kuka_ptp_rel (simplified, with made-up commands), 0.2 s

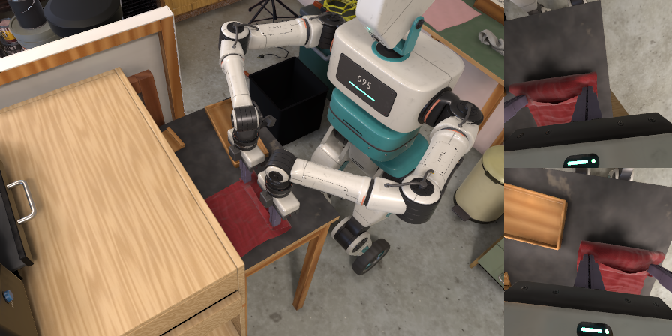R joints 97 22 -97 87 -83 87 -109, 492 -81 56, 0 0 -100, 12 99 0, 2. L joints 96 21 -95 81 -84 88 -128, 514 86 55, 0 0 -100, 13 99 0, 2. Torso joints 310. Base. Camera 906 488 1064, -36 -47 -81, -80 60 1

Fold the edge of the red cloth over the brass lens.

R: PTP_REL {A1 -0.44, A2 0.03, A3 0.47, A4 -0.08, A5 -0.43, A6 0.28, A7 -0.03}
R: GRIP(19.7)
L: PTP_REL {A1 -0.04, A2 0.09, A3 -0.03, A4 0.03, A5 -0.04, A6 -0.04, A7 -0.07}
L: GRIP(19.8)
